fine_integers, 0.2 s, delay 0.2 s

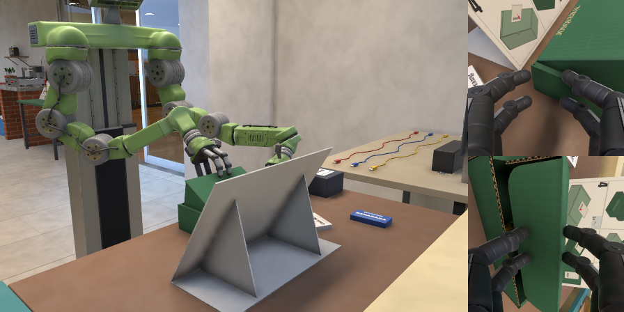R 558 15 130, 75 -3 -66, 65 -3 76, 39, tips 18 -28 147, 18 28 146, -18 28 146, -18 -28 147. L 668 137 74, 31 -77 -56, -92 -38 1, 35, tips 19 26 147, 18 -26 146, -18 -26 146, -18 26 146. Base. Camera 1400 -823 484, -66 71 -23, 73 68 -1
55788,1459,13005,17453,16698,7620,3949,1840,-2776,14668,1842,2774,14640,-1842,2762,14646,-1842,-2827,14674,66759,13731,7404,19856,-13232,10517,3539,1867,2569,14662,1842,-2570,14631,-1842,-2552,14625,-1842,2626,14620,0,0,0

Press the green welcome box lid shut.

55704,1415,10977,17104,16431,7964,4085,1840,-2895,14699,1842,2810,14664,-1842,2800,14672,-1842,-2872,14727,66677,13602,6399,19995,-13358,10395,3795,1573,2873,14764,1842,-2526,14625,-1842,-2509,14619,-1842,2589,14615,0,4,-1
